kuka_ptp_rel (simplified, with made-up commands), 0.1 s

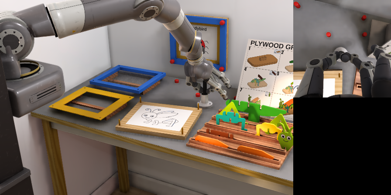R joints 38 78 41 68 126 -28 -77, 832 -169 79, 46 4 -88, 20 -98 6, 9, tips 0 -17 175, 30 94 176, 0 14 177, -30 94 176. Torso joints 872. Base. Camera -669 -1002 826, 73 55 -41, 58 -81 -6

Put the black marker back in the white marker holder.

GRIP(10.7)
SET_thumb({thumb_x 0.0, thumb_y -25.6, thumb_z 8.0})
SET_index({index_x 0.0, index_y -1.4, index_z 0.5})
SET_middle({middle_x 0.0, middle_y 23.6, middle_z 9.5})
SET_ring({ring_x 0.0, ring_y -1.4, ring_z 0.5})
